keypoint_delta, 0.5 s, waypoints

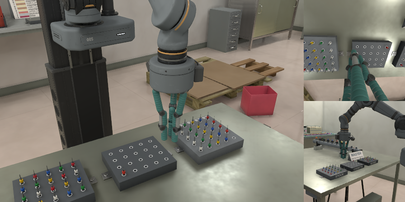R 41 388 565, 0 100 0, -29 0 -96, 15. Camera 484, -1 46 89, 100 1 0

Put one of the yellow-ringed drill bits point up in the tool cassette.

R622514574500500500500500500
